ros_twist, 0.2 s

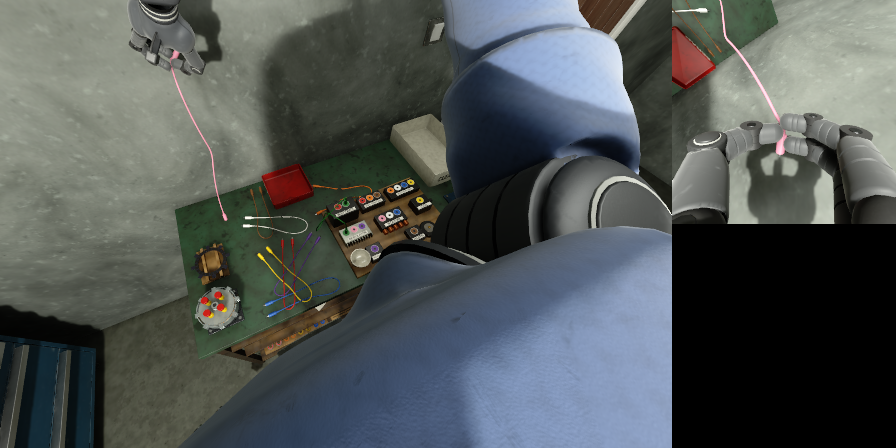R 872 -159 1417, 65 5 -76, 55 66 52, 0, tips 0 -13 160, 15 4 160, -15 10 161. Base. Head -39 58. Camera 112 -50 1742, 41 -33 -85, -63 -77 0

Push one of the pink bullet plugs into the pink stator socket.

twist: {linear: {x: -0.083, y: -0.247, z: -0.018}, angular: {x: 0.63, y: -0.16, z: -0.65}}
gripper: {position: 0.000}
thumb: {thumb_x: 0.000, thumb_y: 0.000, thumb_z: 0.000}
index: {index_x: 0.000, index_y: 0.000, index_z: 0.000}
middle: {middle_x: 0.000, middle_y: 0.000, middle_z: 0.000}
cmd_vel: {linear: {x: 0.000, y: 0.000}, angular: {z: 0.00}}
head: {pan: 0.00, tilt: 0.00}
